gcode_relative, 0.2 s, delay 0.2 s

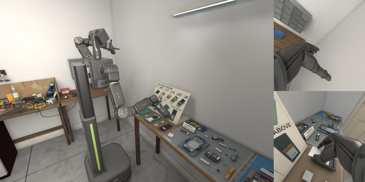R 456 -419 847, 44 2 -90, 3 -100 -1, 13, tips 13 22 104, 13 58 106, 5 37 56, -8 34 50, -18 34 45. L 420 446 1371, 96 17 -22, 23 -92 31, 81, tips 13 10 103, 18 -89 104, 3 -90 105, -11 -90 102, -24 -88 86. Base. Camera -247 -1077 1439, 49 80 -35, 84 -53 -3

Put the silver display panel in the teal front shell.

T1 G91 G1 X-0.2 Y-0.4 Z-0.1 A0.0 B0.0 C0.0 S0.0
T2 G91 G1 X-0.1 Y-0.3 Z0.1
M100 (base) -1.2 39.3 0.0
